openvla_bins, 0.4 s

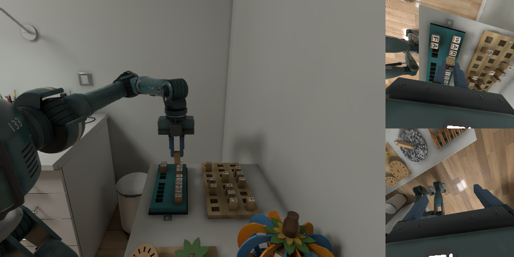R -210 148 4, -1 93 37, -22 35 -91, 110. L -52 79 724, 0 93 36, 100 -1 3, 19. Base. Camera 432, 1 -93 -36

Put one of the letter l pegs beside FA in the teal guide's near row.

128 128 128 128 128 128 255 95 143 133 128 128 128 23 128 128 128
